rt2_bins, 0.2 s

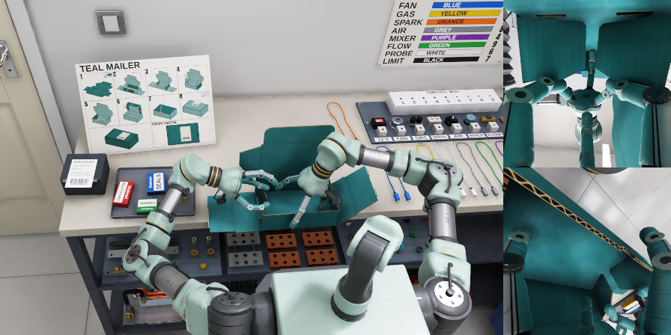R 489 -14 864, -4 33 -94, -15 93 33, 142, tips 0 -82 147, 70 40 147, -71 41 146. L 510 76 913, -14 -94 -31, 86 4 -51, 61, tips 0 36 146, 31 -21 146, -35 -21 146. Base. Camera -382 265 1977, 68 -10 -73, -10 -99 4

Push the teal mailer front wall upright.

0 128 128 128 128 128 128 0 128 128 128 128 128 128 128 128 128 128 128 128 128 129 126 130 128 130 128 129 129 128 128 128 128 128 128 128
